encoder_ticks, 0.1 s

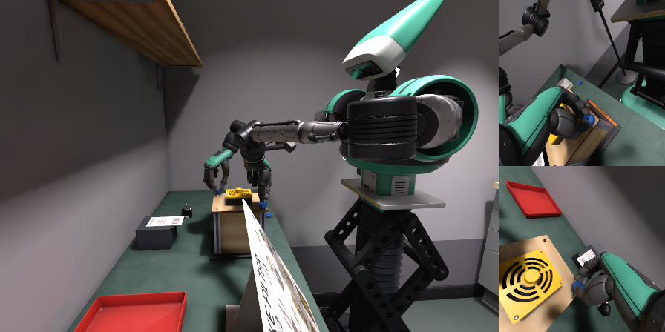R joints 67 44 -68 104 55 -68 32, 519 -95 188, -2 -2 -100, 90 44 -2, 8, tips 17 35 124, 24 58 126, 6 56 124, -10 40 66, -21 39 60. L joints 90 44 -95 106 118 -61 -57, 378 39 196, 1 0 -100, 33 94 0, 8, tips 15 -36 124, 23 -59 125, 6 -59 125, -10 -40 66, -21 -39 60. Torso joints 367. Base. Camera 473 798 450, -7 -98 -21, -100 7 0
2811,2548,1271,3233,2679,1277,2412,8,17,35,124,24,58,126,6,56,124,-10,40,66,-21,39,60,3073,2554,967,3252,3388,1351,1399,8,15,-36,124,23,-59,125,6,-59,125,-10,-40,66,-21,-39,60,367,0,0,2048

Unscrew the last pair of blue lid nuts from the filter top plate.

2807,2547,1286,3130,2922,1350,1972,8,15,35,125,24,58,126,6,59,126,-10,40,66,-21,39,59,3049,2446,999,3114,3451,1150,1122,8,15,-35,124,23,-59,126,6,-59,126,-10,-40,66,-22,-39,59,366,0,0,2048
